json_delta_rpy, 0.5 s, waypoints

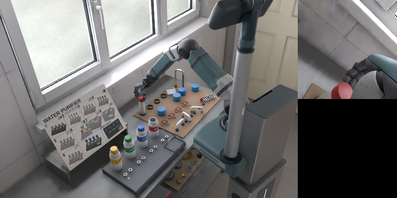R 716 75 139, 0 0 -100, 100 9 0, 43, tips 15 18 124, 21 76 125, 4 76 125. Base. Camera -541 889 1166, 67 -47 -57, -61 -79 -6

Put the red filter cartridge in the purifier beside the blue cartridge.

{"arm": {"position": {"x": 0.0, "y": 0.0, "z": 0.1}, "rotation": {"roll": 0.0, "pitch": 0.2, "yaw": 0.7}, "grip": 0.28, "thumb": {"thumb_x": 0.1, "thumb_y": 7.2, "thumb_z": 0.0}, "index": {"index_x": 0.0, "index_y": -9.5, "index_z": 0.0}, "middle": {"middle_x": 0.0, "middle_y": -9.5, "middle_z": 0.0}}, "base": {"forward": -0.2, "left": 0.0, "turn_left": 0.0}}
